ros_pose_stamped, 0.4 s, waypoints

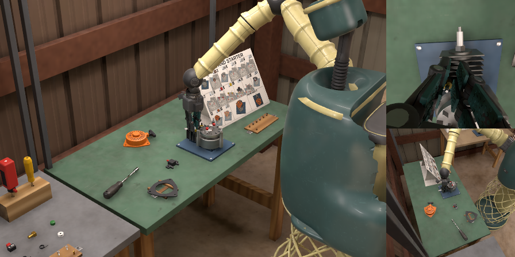R 749 -169 92, -1 0 -100, -37 -93 0, 13. Base. Camera -509 1472 1279, 53 -69 -50, -79 -61 0
pose: {position: {x: 0.7489, y: -0.1694, z: 0.0921}, orientation: {x: 0.982, y: -0.187, z: -0.005, w: 0.001}}
gripper: {position: 0.0128}
base: {forward: 0.0000, left: 0.0000, turn_left: 0.000}

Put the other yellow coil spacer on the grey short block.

pose: {position: {x: 0.7485, y: -0.1691, z: 0.0918}, orientation: {x: 0.982, y: -0.187, z: -0.004, w: 0.001}}
gripper: {position: 0.0278}
